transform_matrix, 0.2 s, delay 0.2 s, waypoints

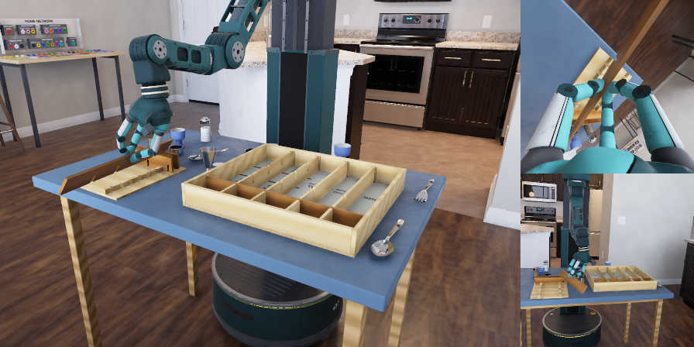R 605 -25 112, 24 -48 -84, 23 -81 53, 0, tips 0 -13 153, 5 3 149, -5 3 151. Base. Camera 1150 767 415, -75 -56 -36, -60 80 1
matrix: 0.943 0.233 0.239 0.605 0.324 -0.813 -0.483 -0.025 0.082 0.533 -0.842 0.112; gripper: 0.000; thumb: 0.000 -0.013 0.153; index: 0.005 0.003 0.149; middle: -0.005 0.003 0.151
base: 0.000 0.000 0.000

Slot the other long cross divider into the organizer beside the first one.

matrix: 0.183 0.742 0.645 0.597 0.983 -0.158 -0.097 0.088 0.030 0.651 -0.758 0.103; gripper: 0.039; thumb: 0.000 0.020 0.129; index: -0.026 -0.015 0.118; middle: 0.029 -0.017 0.116
base: 0.001 0.000 -0.001
